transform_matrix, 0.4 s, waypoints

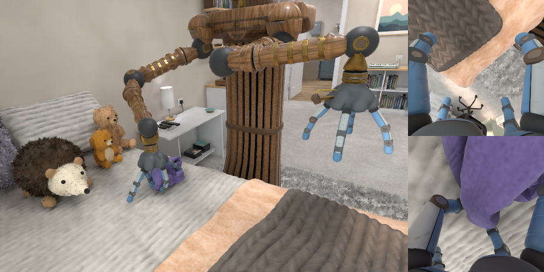R 705 -85 18, 0 0 -100, 3 100 0, 43, tips 0 -31 179, 146 0 157, 0 32 179, -146 0 157. L 518 594 300, 0 0 -100, 0 -100 0, 195, tips 0 110 179, 110 0 179, 0 -110 179, -110 0 179. Base. Camera 1304 660 618, -74 -56 -37, -59 81 -7
right matrix: -0.999 0.033 0.000 0.705 0.033 0.999 -0.001 -0.085 0.000 -0.001 -1.000 0.018; gripper: 0.043; thumb: 0.000 -0.031 0.179; index: 0.146 0.000 0.157; middle: 0.000 0.032 0.179; ring: -0.146 0.000 0.157
left matrix: 1.000 -0.001 -0.003 0.518 -0.001 -1.000 -0.001 0.594 -0.003 0.001 -1.000 0.300; gripper: 0.195; thumb: 0.000 0.110 0.179; index: 0.110 0.000 0.179; middle: 0.000 -0.110 0.179; ring: -0.110 0.000 0.179
base: 0.000 0.000 0.000

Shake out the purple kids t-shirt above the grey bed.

right matrix: -0.999 0.034 0.001 0.705 0.034 0.999 0.000 -0.084 -0.001 0.000 -1.000 0.018; gripper: 0.029; thumb: 0.000 -0.023 0.179; middle: 0.000 0.025 0.179
left matrix: 1.000 -0.001 -0.003 0.518 -0.001 -1.000 0.000 0.594 -0.003 0.000 -1.000 0.300
